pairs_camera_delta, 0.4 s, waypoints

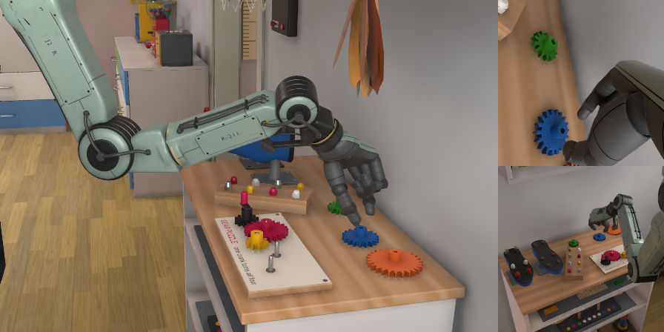R 211 84 1174, 31 95 6, 60 -25 76, 21, tips 20 28 148, 20 84 150, 8 52 90, -14 48 79. Base. Camera 508, 1 -95 -32

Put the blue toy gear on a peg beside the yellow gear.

position x=-2 y=+29 z=+9 rotation rx=+0.5 ry=+0.0 rz=+0.0 grip=-3 thumb thumb_x=+0 thumb_y=+3 thumb_z=+0 index index_x=+0 index_y=-2 index_z=+0 middle middle_x=-1 middle_y=+0 middle_z=+0 ring ring_x=+0 ring_y=+0 ring_z=+0 | base forward=+0 left=+0 turn_left=+0.0
